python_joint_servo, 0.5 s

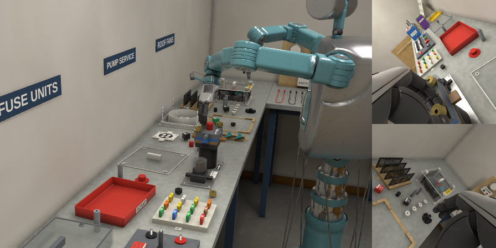R joints 112 61 -100 123 71 -114 129, 428 -361 270, 0 0 -100, 26 -97 0, 96, tips 15 -12 123, 24 105 124, 6 106 125. L joints 105 12 -113 77 89 -106 158, 516 162 181, 0 0 -100, 11 -99 0, 16, tips 17 -31 124, 23 -62 125, 6 -62 125. Torso joints 327. Base. Camera 166 1733 699, 25 -92 -32, -96 -27 4
right.servo_j([1.955, 1.072, -1.753, 2.140, 1.231, -1.996, 2.258])
right.gripper.move(0.096)
right.move_thumb(0.015, -0.012, 0.123)
right.move_index(0.024, 0.105, 0.124)
right.move_middle(0.006, 0.106, 0.125)
left.servo_j([1.824, 0.209, -1.969, 1.343, 1.557, -1.849, 2.757])
left.gripper.move(0.016)
left.move_thumb(0.017, -0.031, 0.124)
left.move_index(0.023, -0.062, 0.125)
left.move_middle(0.006, -0.062, 0.125)
torso.move(0.327)
base.move(0.000, 0.000, 0.000)

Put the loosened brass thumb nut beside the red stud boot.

left.servo_j([1.809, 0.187, -1.949, 1.261, 1.612, -1.894, 2.829])
left.gripper.move(0.001)
left.move_thumb(0.014, -0.038, 0.122)
left.move_index(0.023, -0.059, 0.124)
left.move_middle(0.006, -0.057, 0.122)
